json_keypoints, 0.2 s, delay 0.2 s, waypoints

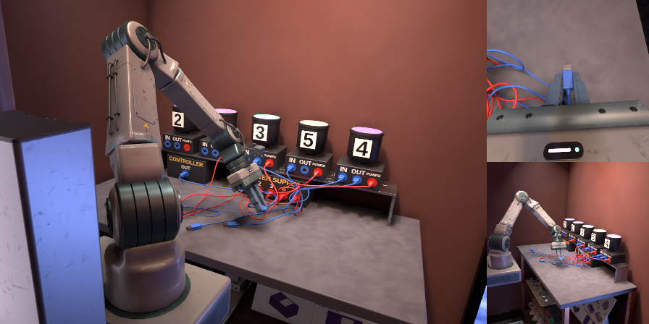R 477 -70 81, -5 -58 -81, -100 8 0, 15. Base. Camera -385 -375 502, 88 37 -30, 41 -91 6
{"arm": {"points": [482.8, 0.0, 178.1, 494.4, -71.5, 80.9, 459.7, -68.9, 81.0]}, "base": [0.0, 0.0, 0.000]}

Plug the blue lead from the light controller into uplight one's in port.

{"arm": {"points": [461.4, 36.8, 224.9, 492.6, -31.7, 130.9, 473.5, -37.6, 131.0]}, "base": [0.1, 0.0, 0.000]}
